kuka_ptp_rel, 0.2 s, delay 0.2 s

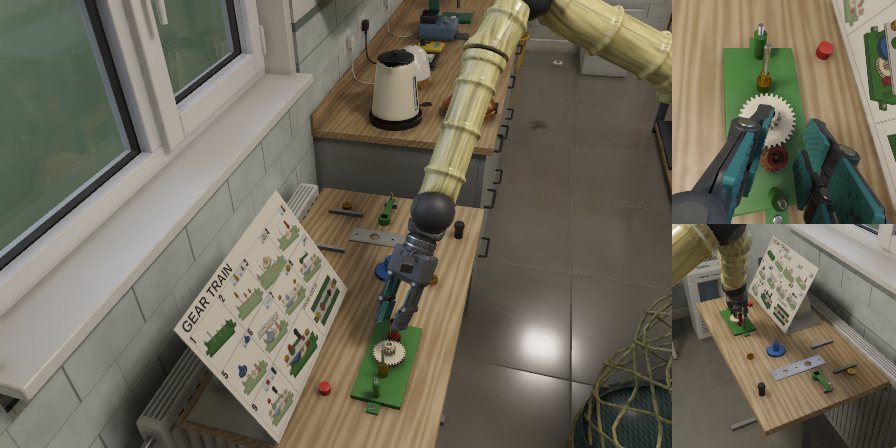R joints 122 11 35 100 -87 -9 -143, 818 84 85, 37 45 -81, 77 -64 0, 30. Torso joints 616. Camera 874 882 924, 5 -80 -60, -100 -1 -6

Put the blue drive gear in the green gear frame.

PTP_REL {A1 2.26, A2 2.08, A3 -3.34, A4 2.47, A5 -4.76, A6 1.52, A7 5.20}
GRIP(46.1)
SET_torso({t1 1.4})
